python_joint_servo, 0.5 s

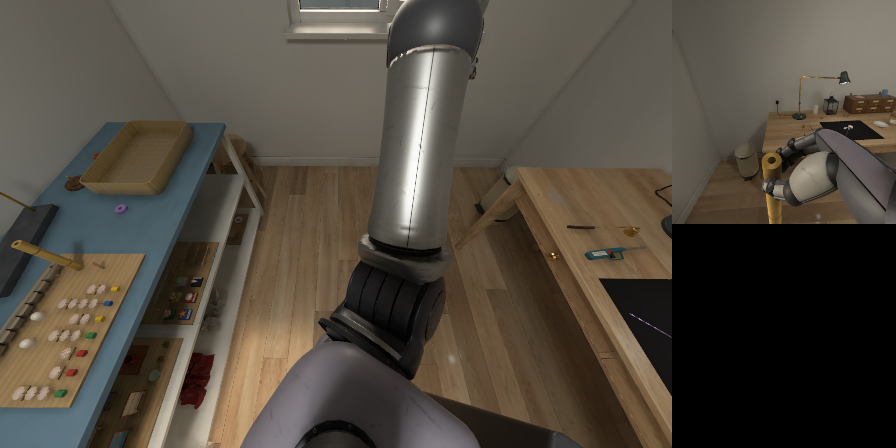R joints 156 36 -62 71 119 49 -23, 197 -765 1206, 13 -75 -64, -98 -17 0, 16, tips 13 22 105, 21 50 106, 6 51 105, -8 34 51. Torso joints 834. Base. Head -55 58. Camera 88 -59 1492, 30 -43 -85, -82 -57 0
arm.servo_j([2.717, 0.621, -1.083, 1.234, 2.082, 0.853, -0.400])
arm.gripper.move(0.016)
arm.move_thumb(0.013, 0.022, 0.105)
arm.move_index(0.021, 0.050, 0.106)
arm.move_middle(0.006, 0.051, 0.105)
arm.move_ring(-0.008, 0.034, 0.051)
torso.move(0.834)
base.move(0.000, 0.000, 0.000)
head.move(-0.961, 1.011)

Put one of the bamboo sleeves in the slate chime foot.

arm.gripper.move(0.001)
arm.move_thumb(0.015, 0.029, 0.104)
arm.move_index(0.020, 0.044, 0.105)
arm.move_ring(-0.008, 0.034, 0.052)
base.move(0.028, -0.120, 0.304)
